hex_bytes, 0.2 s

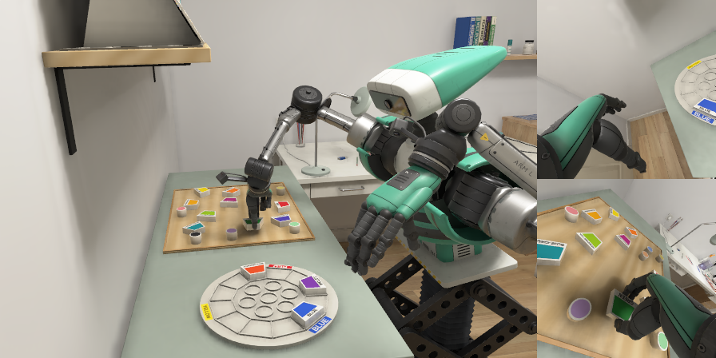R -55 526 1182, 0 100 -1, -6 1 100, 40, tips 15 19 124, 23 74 125, 6 74 125, -10 40 60, -21 39 54. L 170 315 581, 0 100 0, 91 0 42, 96, tips 15 12 123, 21 -106 124, 4 -106 125, -13 -107 122, -28 -104 102. Base. Camera 570, -1 32 95, 100 2 0

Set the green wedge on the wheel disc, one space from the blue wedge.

80D74971D80E7F26E6BBD80080080080080080080080080080180B7E97FA80E7EF800800800800800800000800800800800800800800800800800800800800800800800800800
